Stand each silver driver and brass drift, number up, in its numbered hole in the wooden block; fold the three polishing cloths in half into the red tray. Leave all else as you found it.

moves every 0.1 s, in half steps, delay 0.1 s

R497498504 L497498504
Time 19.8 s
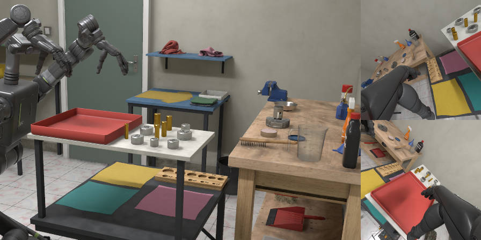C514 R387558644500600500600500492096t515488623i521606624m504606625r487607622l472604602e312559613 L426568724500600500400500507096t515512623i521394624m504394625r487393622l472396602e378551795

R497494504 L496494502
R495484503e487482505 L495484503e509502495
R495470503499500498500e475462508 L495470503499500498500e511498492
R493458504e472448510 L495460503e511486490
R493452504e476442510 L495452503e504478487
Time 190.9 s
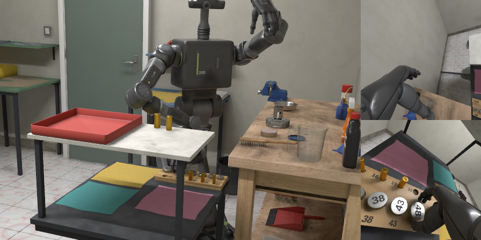C514 R505678726500600500444500417056t515511624i524582626m507582625r490541561l478540555e456593723 L581519701500600500458500591096t515512623i521394624m504394625r487393622l472396602e611520770

Rr500500502l501499503
Rr500500502
Rr500500502
Rr500500502l500500501
R501490502
R501476502
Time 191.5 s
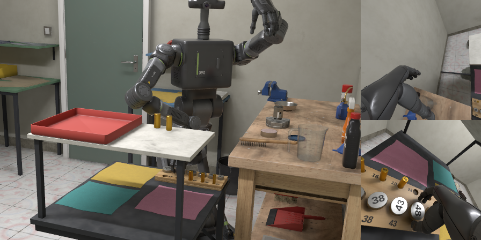C514 R505678726500600500444500417056t515511624i524582626m507582625r490541565l479539559e456593723 L581519701500600500458500591096t515512623i521394624m504394625r487393622l472396602e611520770

R500460500
R499444498
R496434488
R491428471
R486428451t500503500i499499500m500499500
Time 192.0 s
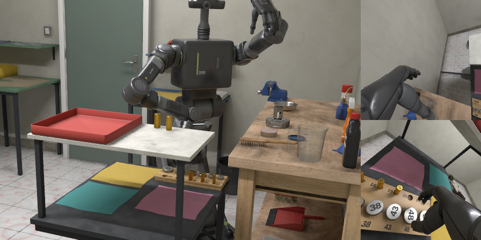C514 R504666724500600500444500417056t515511624i524582626m507582625r490541565l479539559e453587721 L581519701500600500458500591096t515512623i521394624m504394625r487393622l472396602e611520770

R482432439500498500500t500507500i499496500m500497500r500500499l500501499
R482430435500494500500t500504500i500496500m500496500r500500501l500500501
R483426441500490500500t500506500i500496500m500496500r500499500l501500500
R485420445498490501500t500501500m500498500r500500501l501500501
R486418447498488501500t500502500i500498500m500499500
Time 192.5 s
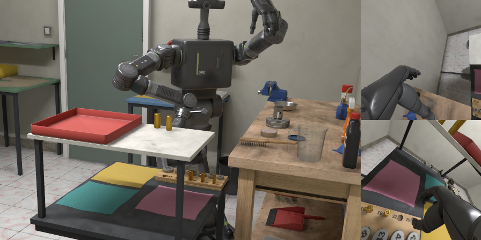C514 R500647708500600500448500415045t515518625i524578626m506578625r490540566l479539559e442572721 L581519701500600500458500591096t515512623i521394624m504394625r487393622l472396602e611520770

R487418446500488500500t500508498i500495499m500496499r500500499l500500499
R486418447500488500500t500503500i500495500m500495500r500499500l499500500
R487416453500488500500t500502500r500499500l500500501
R490410460498488501500t500500501i500499500m500500501r500500501l500500501
R495406469498488501500t501509498i500496499m500497499r500501498l501500499
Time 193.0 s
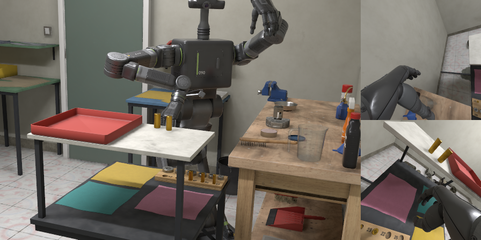C514 R496626694500600500457500410036t515522624i524572626m506573625r490540566l478539560e431560727 L581519701500600500458500591096t515512623i521394624m504394625r487393622l472396602e611520770

R496406475500488500500t500501500i500498500m500499500r500501500l501500500e482464514 Le496500497
R497404477500490500500t500498500i500501500
R500400478500490500500m500500501r500500501
R496406475500490500500i500501500
R493410470498490501500
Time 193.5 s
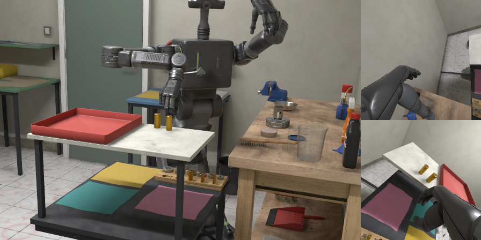C514 R495601687500600500467500406035t515522624i524572625m506572625r490540566l479539560e427552730 L581519701500600500458500591096t515512623i521394624m504394625r487393622l472396602e611520770

R485424458498492501500
R477440442500494500500
R469452428500494500500
R466462423
R465472419498496501500
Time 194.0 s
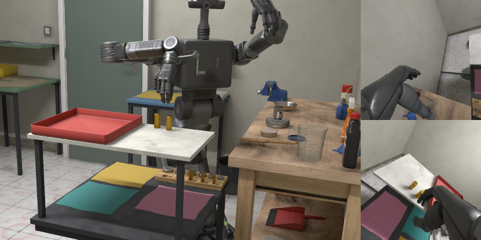C514 R489584672500600500473500404035t515522624i524571625m506572626r490540566l479539560e426548731 L581519701500600500458500591096t515512623i521394624m504394625r487393622l472396602e611520770

R464484417498496501500
R468496426498496501500
R476510445e508498494
R485522467497498499500
R494528488
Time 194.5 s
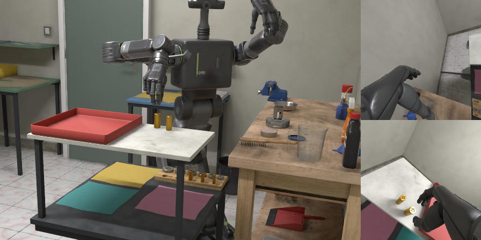C514 R481584653500600500476500403035t515522624i524571625m506572626r490540566l479539560e428547729 L581519701500600500458500591096t515512623i521394624m504394625r487393622l472396602e611520770

R497524499
R502510504
hold
hold
hold
hold
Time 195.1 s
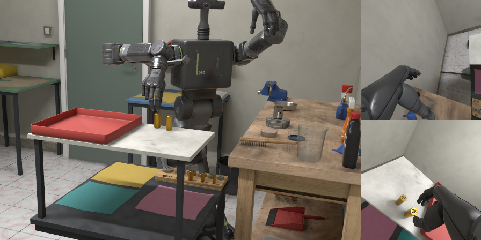C514 R481588652500600500477500403035t515522624i524571625m506572626r490540566l479539560e428548729 L581519701500600500458500591096t515512623i521394624m504394625r487393622l472396602e611520770

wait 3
R502504504m500499500
R502512504
R502522504
R501526502
R501522502
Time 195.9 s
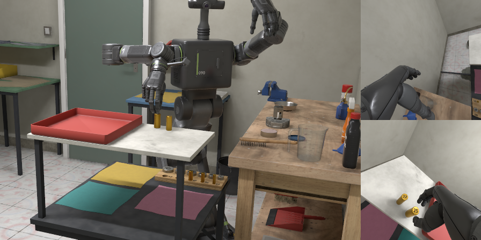C514 R481590652500600500476500403034t515522624i524571625m506571626r490540566l479539560e428549730 L581519701500600500458500591096t515512623i521394624m504394625r487393622l472396602e611520770

R502516504
R502506504
hold
hold
Rt500504500i500496500m500495500
hold
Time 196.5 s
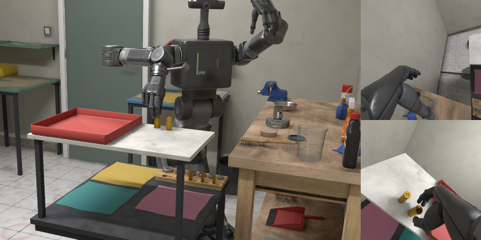C514 R481595652500600500476500403034t515522624i524571625m506571625r490540566l479539560e428550730 L581519701500600500458500591096t515512623i521394624m504394625r487393622l472396602e611520770

Rt500504500i500496500m500494500
Rt500504500i500496500m500494500
Ri500496500m500494500
Rt500503500i500495500m500494500
Rt500504500i500495500m500500499
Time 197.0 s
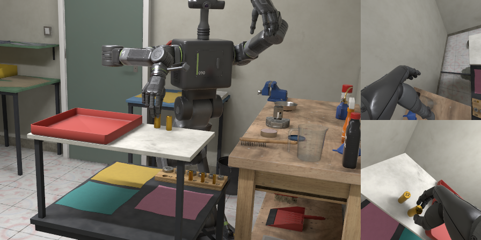C514 R481595652500600500476500403022t515527624i524565625m506563626r490540566l479539560e428550730 L581519701500600500458500591096t515512623i521394624m504394625r487393622l472396602e611520770

R502498504t500499500i500495500m500501499
Rt500506498i500498499m500495498l500500499
Rt501511497i499496498m499491498r500500497l500500497
Rt501509498i499498499m500494499
Rt501510498i499496499m500495498r500500497l501500497
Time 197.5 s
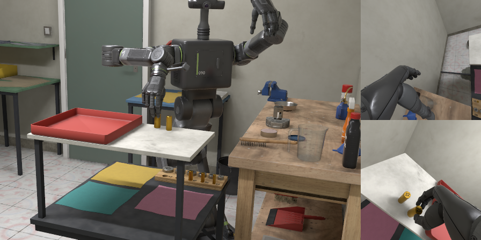C514 R481595652500600500476500403018t515528624i524562625m506561625r490540565l479539559e428550730 L581519701500600500458500591096t515512623i521394624m504394625r487393622l472396602e611520770

Rt501512497i499495499m500495498r500500497l501501497
Rt500513496i499495498m500494497
Rr500500497l500500498
R501490502t500512497r500500497l500500498
R502476504l500500498
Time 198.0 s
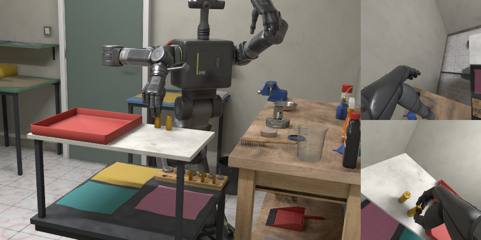C514 R481595652500600500476500403018t516529624i524563625m507560625r490540561l479540555e428550730 L581519701500600500458500591096t515512623i521394624m504394625r487393622l472396602e611520770

R504462512t500513496i499494498m499493497r500501497l500501498
R509458527t501515496i499493498m499492497
R514464549t501517495l500501499
R522476572t501517495i499492498m500491496r499501499l500501499
R527492585500502500500
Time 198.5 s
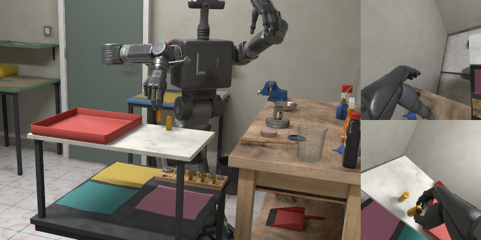C514 R482588656500600499477500403017t516529624i524563625m506560625r490541557l479541552e426549731 L581519701500600500458500591096t515512623i521394624m504394625r487393622l472396602e611520770

R529510591501506502500r499501499l500501499
R528522589503508501500
R527530585502508499500
R520544577502510499500
R513558563500512500500e496510502
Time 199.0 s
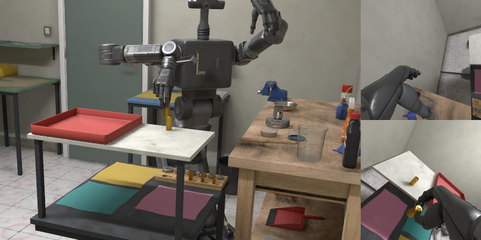C514 R488591676500600500473500404017t516529624i524563625m507560625r490542556l478542551e423550734 L581519701500600500458500591096t515512623i521394624m504394625r487393622l472396602e611520770

R505572549500514500500e499514498
R498582539502516499500e505516497
R494590532503518501500
R493590531500518500500
R494588532500516500500
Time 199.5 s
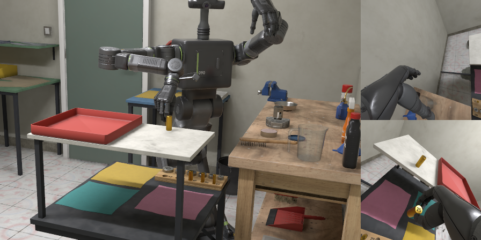C514 R490609690500600500461500408017t516529624i524563625m507560625r490542556l478542551e424554733 L581519701500600500458500591096t515512623i521394624m504394625r487393622l472396602e611520770

R495586534500516500500
R496586536500516500500
R495586539500516500500
R496586540500516500500
R497584542500518500500
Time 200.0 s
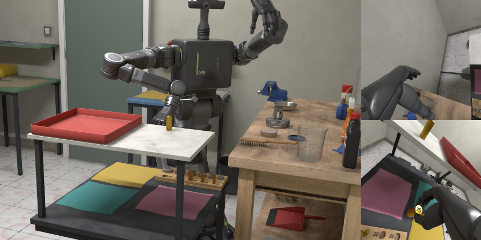C514 R488636699500600500446500416017t516529624i524563625m507560625r490542556l478542551e428563730 L581519701500600500458500591096t515512623i521394624m504394625r487393622l472396602e611520770

R497582547500516500500e527534483
R499578550500512500500
R501570549500508500500
R504560547500506500500
R503546537
